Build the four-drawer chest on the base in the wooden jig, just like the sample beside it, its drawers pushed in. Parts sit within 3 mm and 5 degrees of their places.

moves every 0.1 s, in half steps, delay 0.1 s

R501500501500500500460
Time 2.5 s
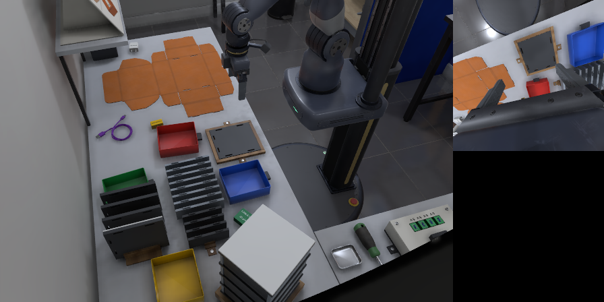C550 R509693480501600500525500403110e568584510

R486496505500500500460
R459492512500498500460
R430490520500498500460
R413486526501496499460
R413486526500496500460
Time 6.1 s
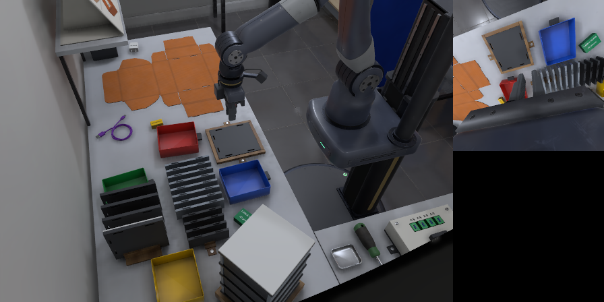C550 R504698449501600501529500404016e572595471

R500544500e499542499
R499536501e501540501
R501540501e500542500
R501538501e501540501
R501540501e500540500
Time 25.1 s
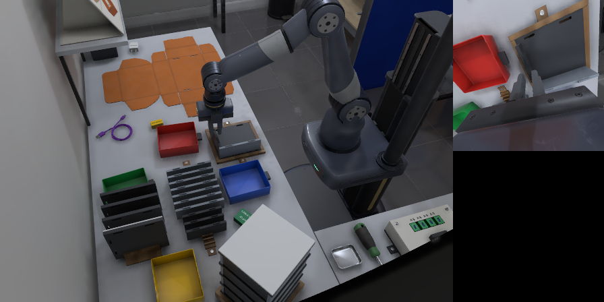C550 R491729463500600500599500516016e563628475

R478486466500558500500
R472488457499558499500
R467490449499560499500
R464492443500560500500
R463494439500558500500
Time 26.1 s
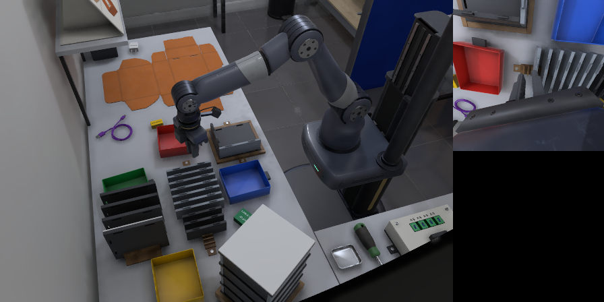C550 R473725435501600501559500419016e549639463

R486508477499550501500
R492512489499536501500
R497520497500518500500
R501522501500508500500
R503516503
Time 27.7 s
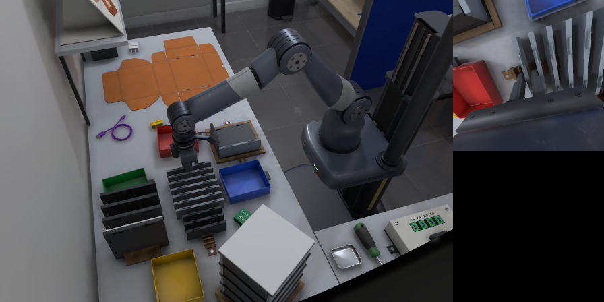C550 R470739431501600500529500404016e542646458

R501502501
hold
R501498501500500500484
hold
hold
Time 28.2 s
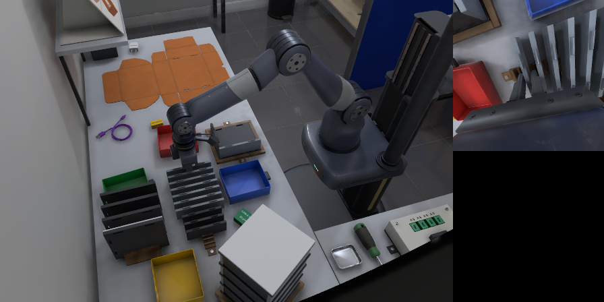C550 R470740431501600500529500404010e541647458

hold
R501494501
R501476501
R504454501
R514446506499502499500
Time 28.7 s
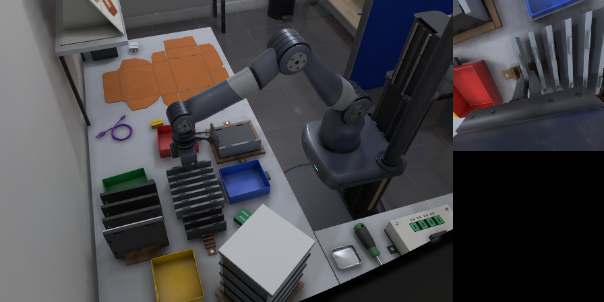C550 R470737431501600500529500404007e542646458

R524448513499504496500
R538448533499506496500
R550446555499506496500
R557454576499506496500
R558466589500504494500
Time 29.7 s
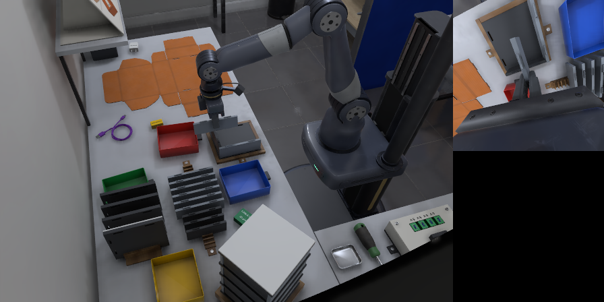C550 R493719464506600499523497403007e565628475

R544516594501496504500
R536524577503494506500
R527530554503492506500
R515542530501494504500
R505548511
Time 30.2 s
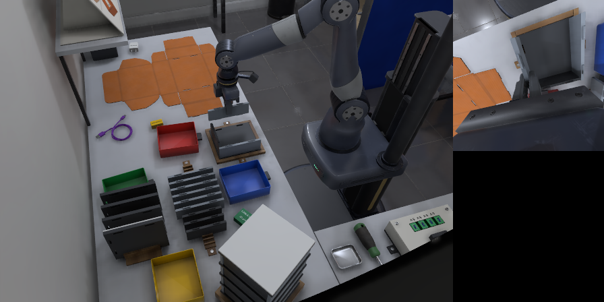C550 R502725484502600500528499404007e574624482

R501544501
R501536499
R501526499
R500518500
hold
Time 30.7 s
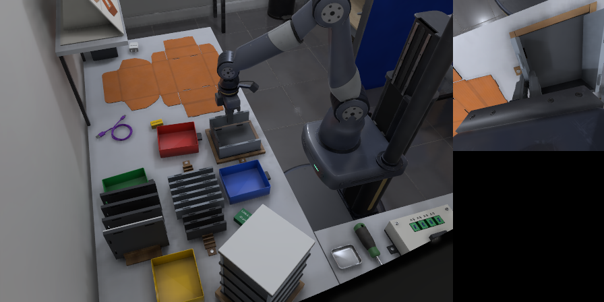C550 R502735484501600500529499404007e569626482

R501502501
hold
hold
hold
R500500497501500501500
R500502492
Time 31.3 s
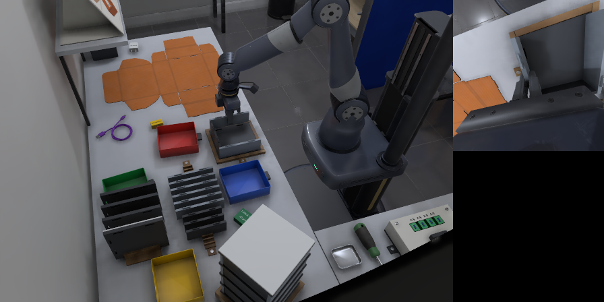C550 R502736484501600500529499404007e568626482

hold
R501504499
R501506501
R500508500
R500508500
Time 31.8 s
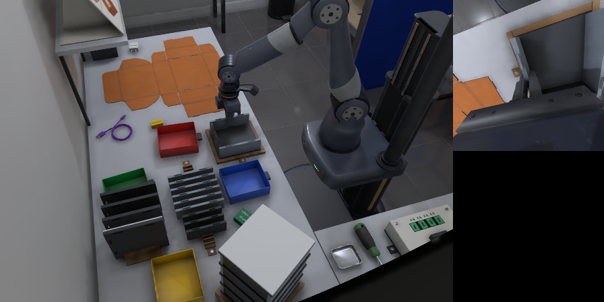C550 R502738483501600500529500404007e568626482

R500508500
hold
hold
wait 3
R501504501499500501510
R501504501499500501509
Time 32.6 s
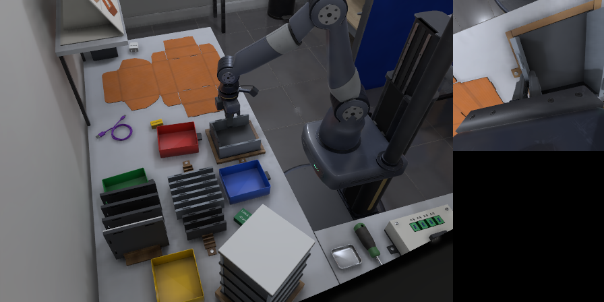C550 R502739483501600500529500404007e567626482

hold
hold
R500486500
R500462500
R499450499500500503510
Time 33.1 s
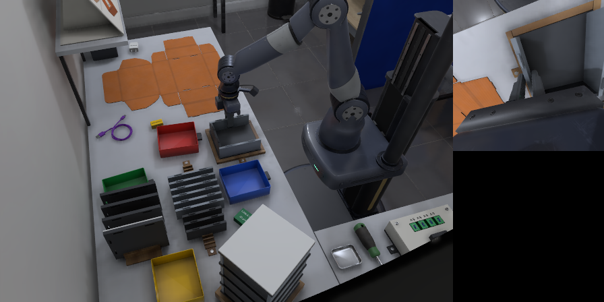C550 R502737483501600500529500404016e567626482

R497452494500500506500
R488460479498500510500
R474462456495502518500
R463466433495502524500
R459472417495502524500
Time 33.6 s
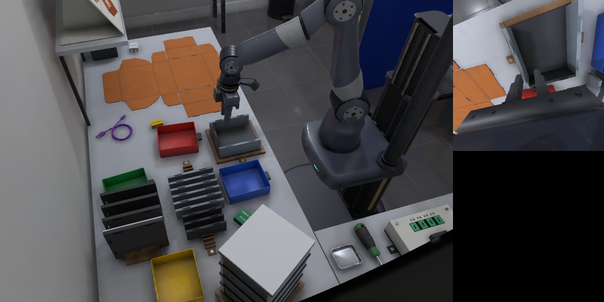C550 R498725476490599498528501404026e575623481

R456476409494500523500
R456480406494500523500
R458484407494500523500
R456486406493500521500
R456488409494500520500
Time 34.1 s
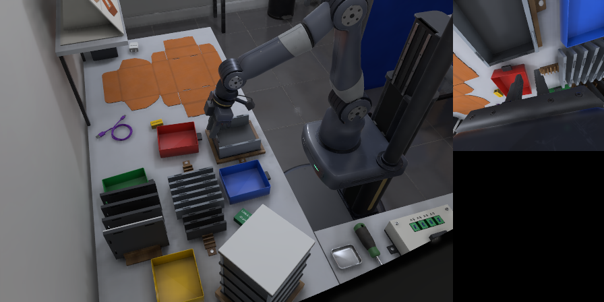C550 R486720452469595494527503404026e576623475

R455490407494498520500
R455490407493498521500
R452492407493498521500
R452494410493498521500
R453494414493500521500
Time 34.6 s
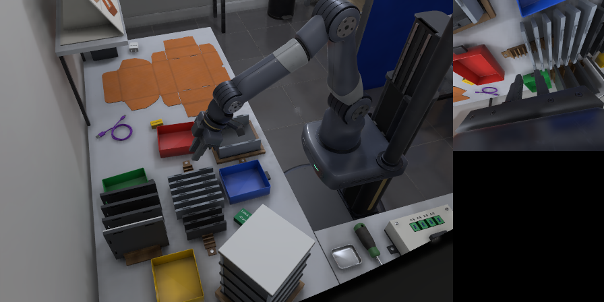C550 R474718426453587489528502404026e570627466

R453496414491500522500
R452500419491498522500
R454502427493498521500
R459504440493498521500
R465506458493498515500
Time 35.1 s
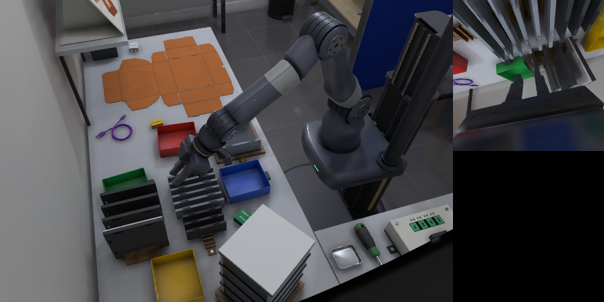C550 R461718404437576483528501404026e561633456

R475512480
R483512494499500504500
R490508498
R496502499
hold
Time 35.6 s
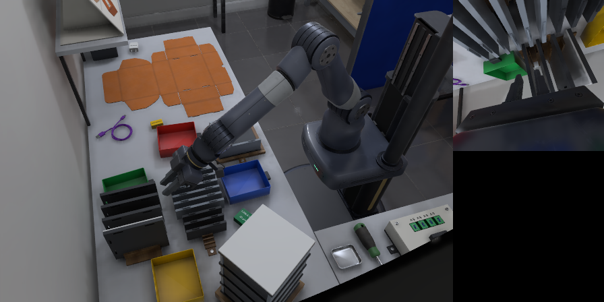C550 R455721399432571481528501404026e556637451

hold
hold
R482518498
R463536491
R459544489
R466532491
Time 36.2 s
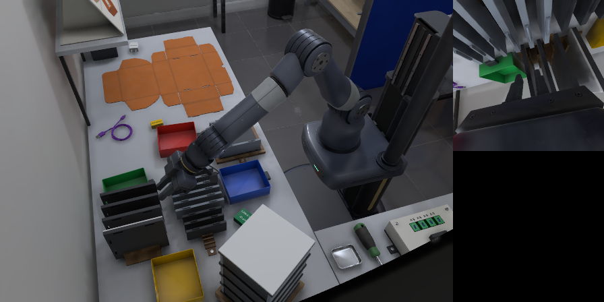C550 R450726398433571481528501404026e552641449

R476520495
R489508500500500500474
R497502500
R501500501
hold
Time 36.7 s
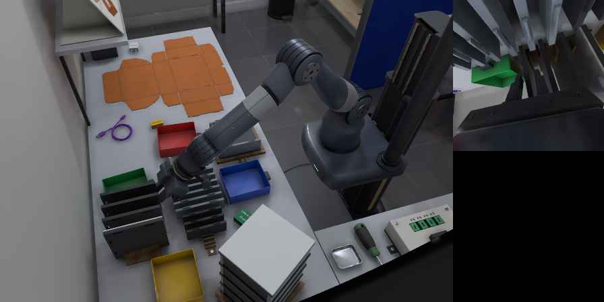C550 R445730397433571481528501404026e547646447

hold
hold
hold
hold
R501494501
R501474501
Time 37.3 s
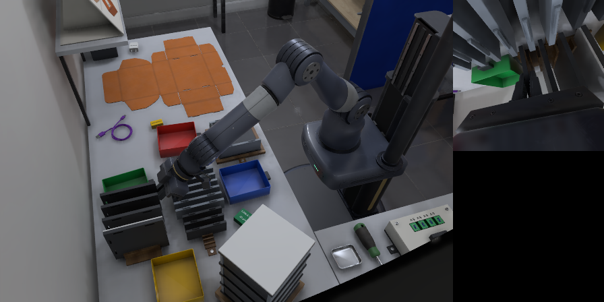C550 R445730397433571481528501404008e547646447

R503452503
R504448507496500499500
R510452513492500497500
R522454529486500491500
R539450546479500487500
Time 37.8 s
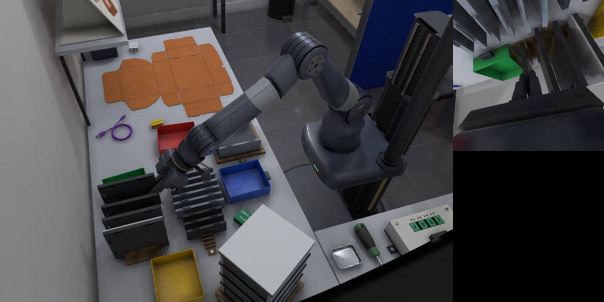C550 R446721398434572479528498404008e550642450

R553454560472500485500
R561460569471500484500
R565470570471500484500
R571476570468502484500
R572484569466504485500
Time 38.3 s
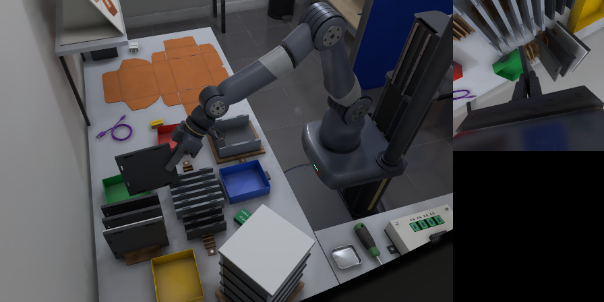C550 R460710413444573461526471408008e563630465

R574488570468504487500
R575494572468502487500
R574498570468502487500
R574502568466502488500
R575506569466504488500
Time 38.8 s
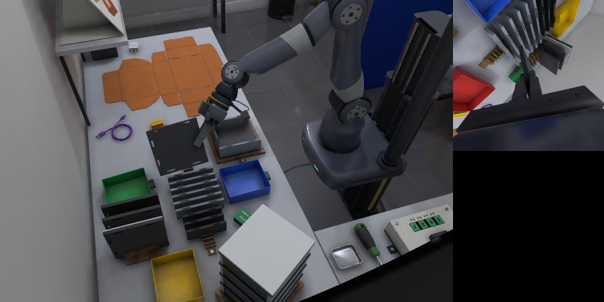C550 R480708431451565441518442421008e577623477

R574510568465504490500
R574512568465504490500
R571516565465502490500
R571522565462502490500
R571528565458504491500
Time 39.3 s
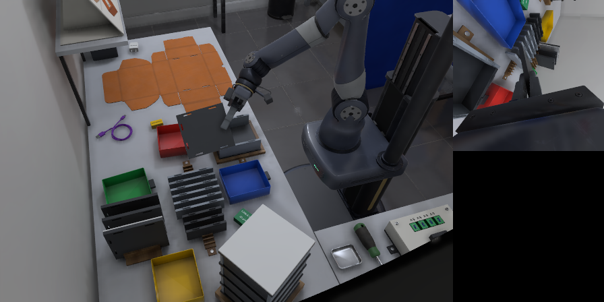C550 R499710449454547425510418443008e583621484

R568530562455504491500
R564536558453502492500
R557540553452500494500
R545540543455500494500
R531536529462500495500
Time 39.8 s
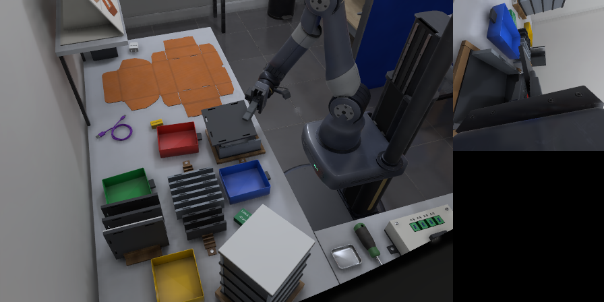C550 R516718466453516413502402481008e567629503

R518532516476500498500
R507528504490500498500
R503522500
R503516500
R501508501
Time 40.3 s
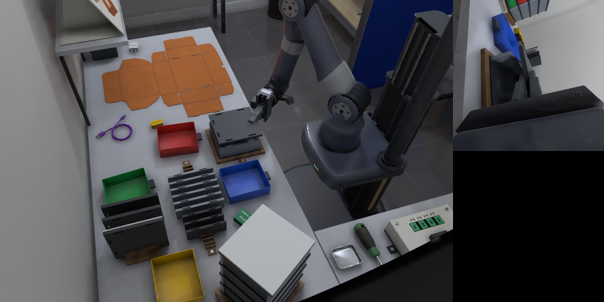C550 R520726470453500412500400500008e555642517

R500502500
R501500499499500501500
R501500499
hold
hold
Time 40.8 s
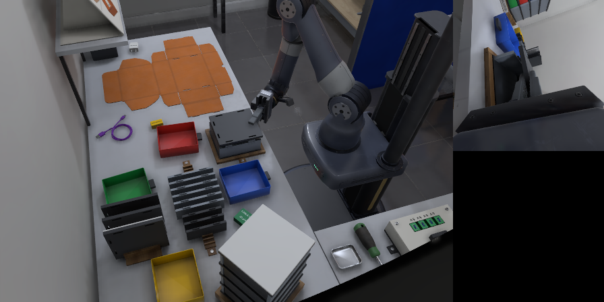C550 R520727470453500412500400500008e553643519

hold
hold
R499500499
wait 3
R501502499500498500500
R500506497
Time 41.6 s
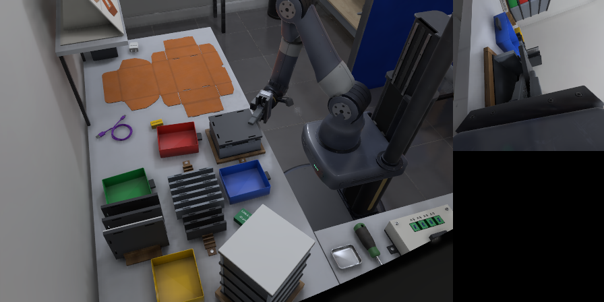C550 R520727470453500412500400500008e553644518

R499508499
R499506499499500501500
R500504500
R500504500
R501506499
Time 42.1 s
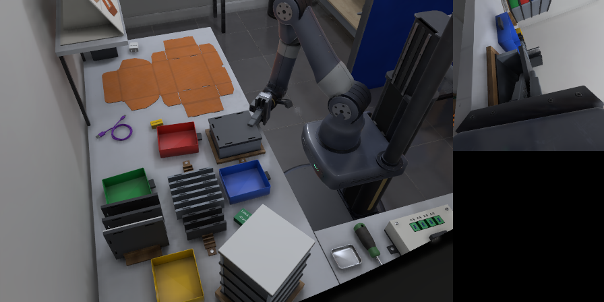C550 R520729470454499411500400501008e551646519

R501506499
R500504500
hold
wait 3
R500502500500500500517
hold
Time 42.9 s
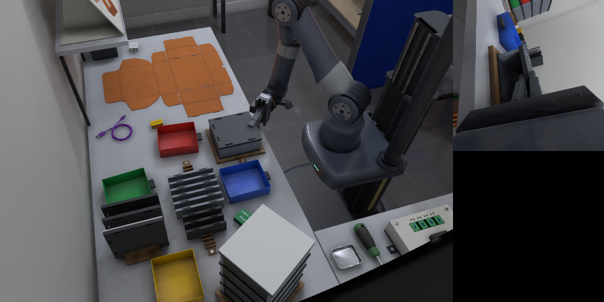C550 R520730469454499411500400501008e550647520

hold
hold
hold
hold
R510498510
R526498527
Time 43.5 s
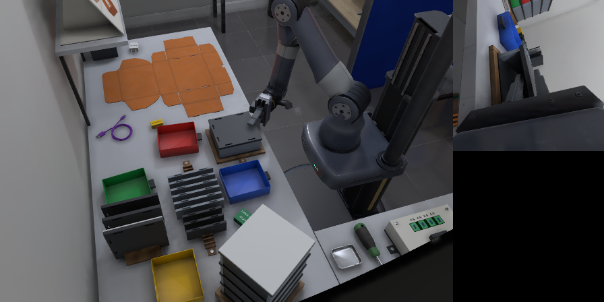C550 R520731469454499411500400501025e550647520

R538496539500500500490
R538494536501498499500
R532484525507494499500
R528468515514488497500
R514460497521482496500
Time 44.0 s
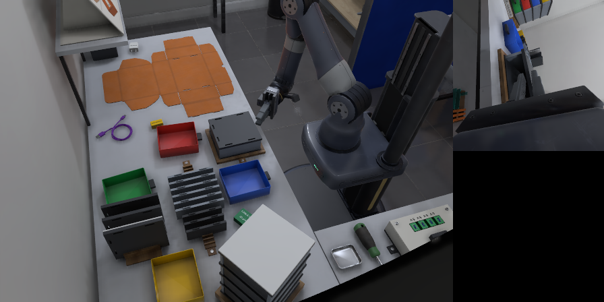C550 R528729478455501411500400499015e559644526

R496458482527480496500
R472462463535478496500
R450466445544474496500
R437472435548476498500
R433480434547478499500
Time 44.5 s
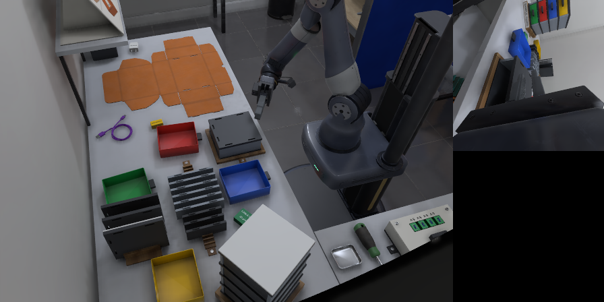C550 R524719471474530408499405469015e572627502

R433488437542482501500
R429492435542482501500
R429496438542484501500
R429500441542484501500
R427504439542484501500
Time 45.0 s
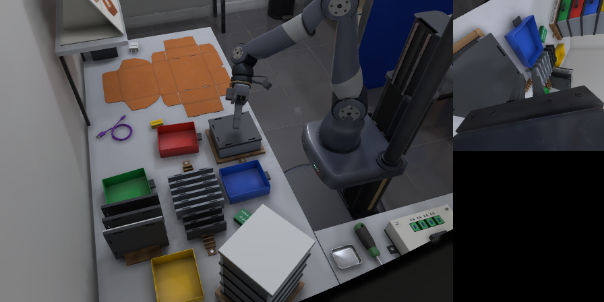C550 R506716453490566425508426434015e576623486

R427508439542486501500
R429510441545486501500
R427514439548486501500
R429522441548486501500
R434528444550488499500
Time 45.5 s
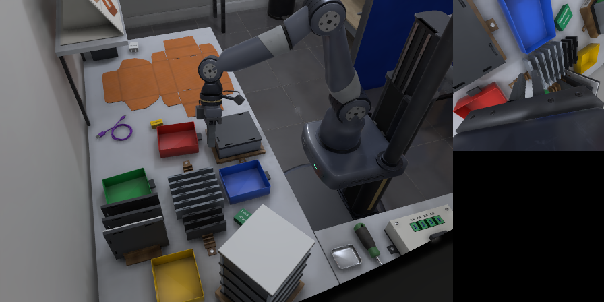C550 R486718437499591458520459411015e562629474

R441534451548490501500
R455536463542492501500
R472534477531494500500
R489532491517496500500
R497526500
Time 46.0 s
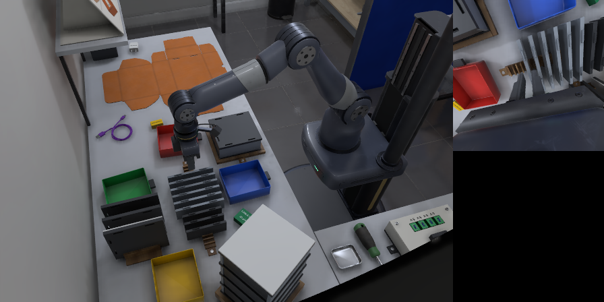C550 R472727425501600498528497404015e546643458

R501516501
R501506501
R501502501
hold
hold
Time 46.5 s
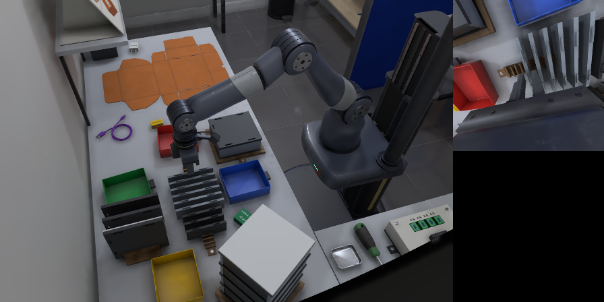C550 R472731425501600500529500404015e544645456

hold
hold
hold
R503496503
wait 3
R501516501
R501532501
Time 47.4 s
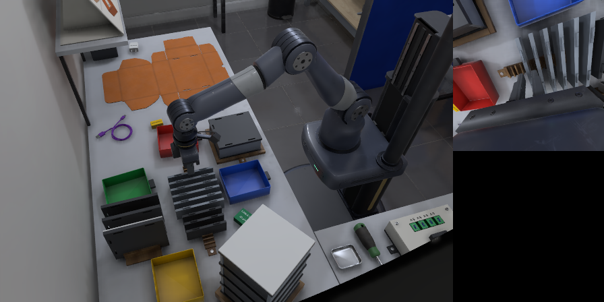C550 R472731425501600500529500404015e544644457

R503536503
R501528501
R501520501
R501512501
hold
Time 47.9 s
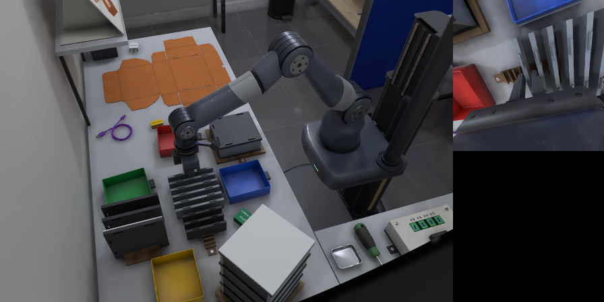C550 R472739425501600500529500404015e542647456

hold
R501498501501500501484
hold
hold
hold
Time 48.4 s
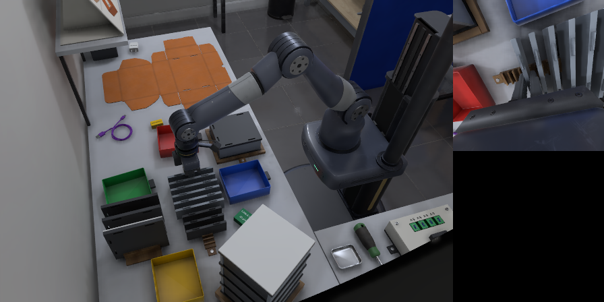C550 R472740425501600501529501404008e542647455

R501494501
R501476501
R503456503
R511454509
R520458517
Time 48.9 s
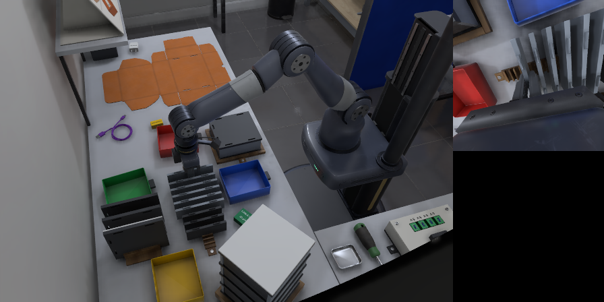C550 R472735425501600501529501404007e543645456

R536456532
R554452545
R570456555
R577464556
R581470558
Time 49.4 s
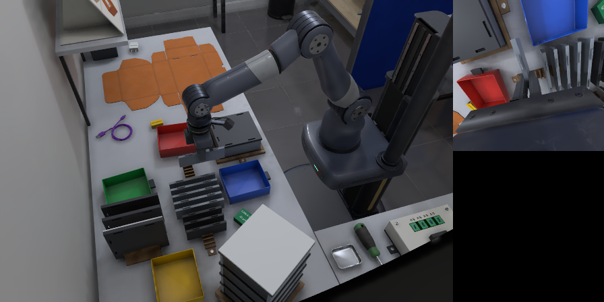C550 R483724434500600500529500404007e556634463

R581476558
R584482558
R581488555
R569492548
R549498533
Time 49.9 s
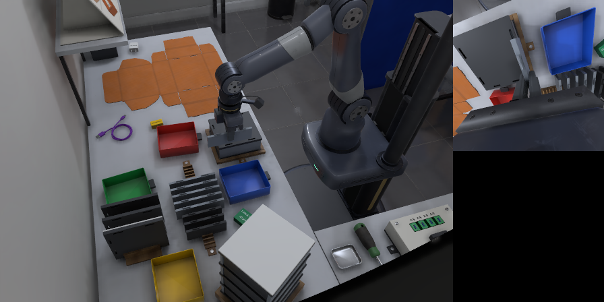C550 R505719449500600500529500404007e577623473

R528510517
R508518506
R501520501
R499516501
hold
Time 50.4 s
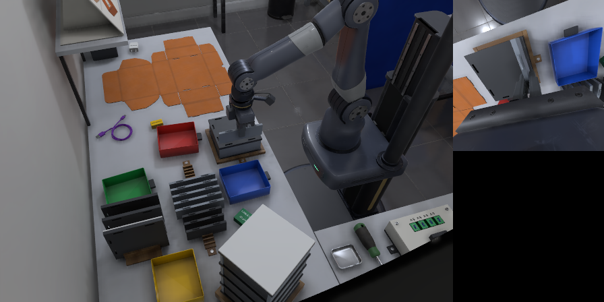C550 R512721454501600501529500404007e582622475

R501502501
hold
hold
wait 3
R497500500
hold
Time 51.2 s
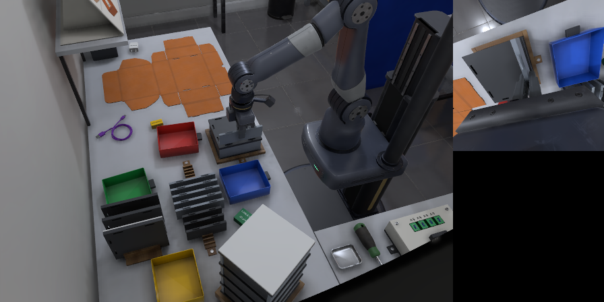C550 R512723454501600501529500404007e581622475

hold
hold
R503502500
R503504500
R501506501
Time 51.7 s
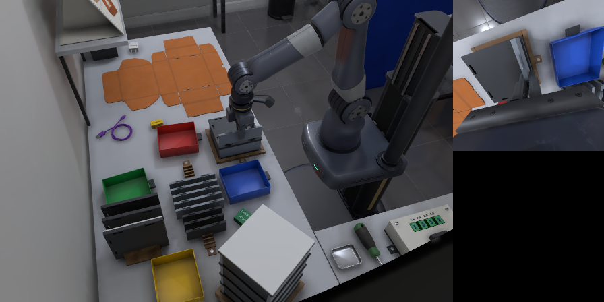C550 R512723453501600501529500404007e581622474

R501508501
R501508501
R500506500
hold
hold
hold
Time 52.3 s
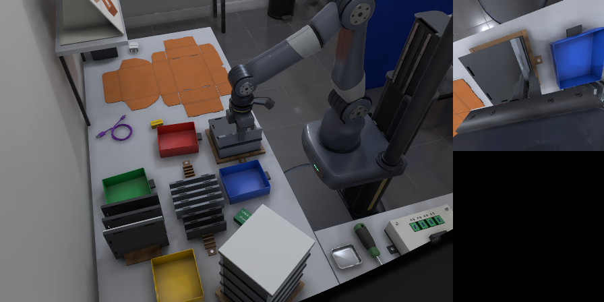C550 R512725453501600501529500404007e580622474

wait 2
R501502501499498501510
R501502501499498501509
R499502501500500500500
hold
R500486500
R501462501
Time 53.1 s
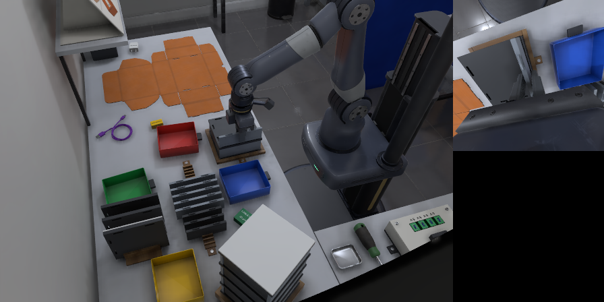C550 R512725453501600501529500404016e580622474

R501450499
R500454494
R493464476501500499500
R485476450
R476486426501500499500
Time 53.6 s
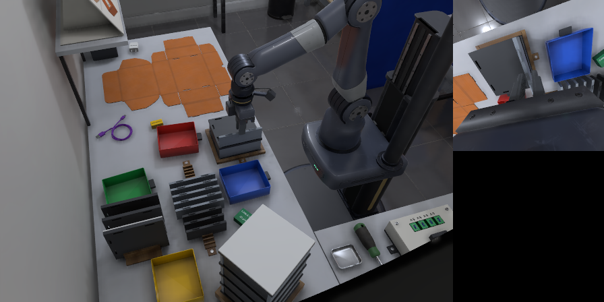C550 R511715451501600501529501404016e583621475

R470494412501500499500
R469502405
R469508405
R468510406499500499500
R468512406
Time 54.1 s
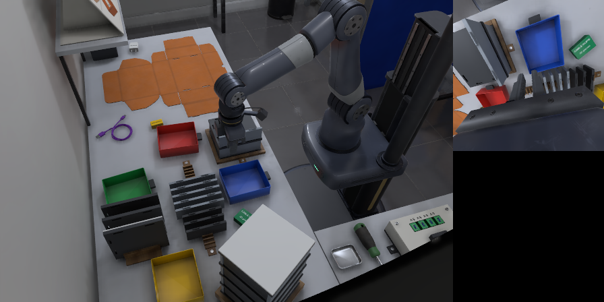C550 R504714428502600503529502404016e572626464

R469514405
R469516408
R469518408
R469520408
R469522408
